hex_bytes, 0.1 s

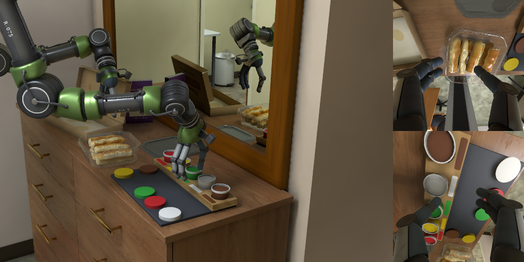R -5 595 1335, 0 100 0, -63 0 -78, 65, tips 0 -42 145, 12 41 147, -12 41 146. L -287 536 1693, 2 100 -3, 47 -4 -88, 58, tips 0 38 146, 12 -37 146, -12 -37 147. Base. Camera 1588, 1 34 94, 100 -2 0

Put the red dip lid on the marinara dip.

78D9198138008008007AE800800800800800800800800800800800800800800800897800800800800800800800800800800800800
